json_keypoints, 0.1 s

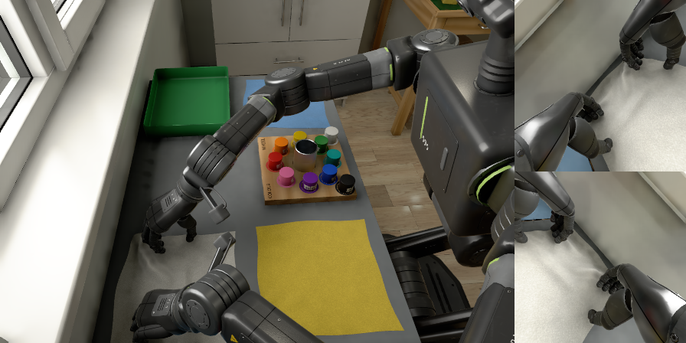R 641 99 25, 0 0 -100, 94 35 0, 45, tips 15 17 125, 21 77 125, 4 77 126, -13 78 122, -28 80 109. L 622 266 25, -1 0 -100, -97 22 0, 46, tips 15 -17 124, 21 -77 125, 4 -78 125, -12 -78 122, -28 -80 109. Base. Camera 476 502 687, -1 -67 -74, -100 1 0
{"right": {"points": [641.9, 98.7, 145.3, 610.9, 87.1, 25.5, 672.0, 109.9, 25.2], "thumb": [14.9, 16.8, 124.6], "index": [21.0, 77.0, 125.5], "middle": [4.3, 77.0, 125.6], "ring": [-12.9, 78.0, 121.7], "little": [-27.8, 80.1, 109.0]}, "left": {"points": [622.9, 266.4, 145.3, 590.2, 273.4, 25.5, 654.2, 258.6, 25.1], "thumb": [14.9, -16.5, 124.4], "index": [21.0, -76.8, 125.1], "middle": [3.9, -77.5, 125.2], "ring": [-12.3, -78.4, 122.1], "little": [-27.9, -79.6, 109.0]}, "base": [0.0, 0.0, 0.000]}

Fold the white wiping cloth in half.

{"right": {"points": [642.3, 98.8, 146.6, 611.6, 86.8, 26.7, 672.2, 110.2, 26.4], "thumb": [15.0, 16.5, 124.6], "index": [21.0, 77.7, 125.6], "middle": [4.3, 76.6, 125.2], "ring": [-12.9, 77.8, 121.7], "little": [-27.8, 79.9, 109.0]}, "left": {"points": [623.8, 266.2, 146.3, 591.0, 273.3, 26.5, 655.2, 258.4, 26.2], "thumb": [15.0, -16.2, 124.5], "index": [21.0, -76.7, 125.1], "middle": [3.8, -77.6, 125.3], "ring": [-12.3, -78.2, 122.0], "little": [-27.9, -80.2, 109.2]}}
